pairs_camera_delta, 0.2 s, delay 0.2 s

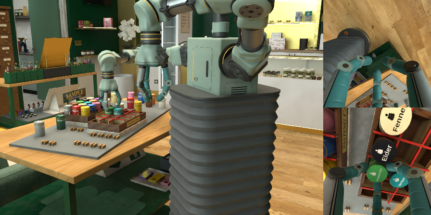R -260 2 1555, 0 97 23, 79 14 -60, 42, tips 0 -30 146, 25 15 147, -25 15 146. L -28 -33 907, 1 97 23, -60 19 -77, 26, tips 0 21 147, 18 -10 147, -18 -11 147. Base. Camera 470, 0 -97 -23

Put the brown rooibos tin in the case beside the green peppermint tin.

R: position x=+6 y=-34 z=+7 rotation rx=-0.1 ry=+1.1 rz=+0.3 grip=+7 thumb thumb_x=+0 thumb_y=-2 thumb_z=+0 index index_x=+3 index_y=+2 index_z=+0 middle middle_x=-4 middle_y=+2 middle_z=+0 | L: position x=+0 y=+0 z=+0 grip=-1 thumb thumb_x=+0 thumb_y=+0 thumb_z=+1 index index_x=+0 index_y=+0 index_z=+0 middle middle_x=+0 middle_y=+0 middle_z=+0 | base forward=+0 left=+0 turn_left=+0.0
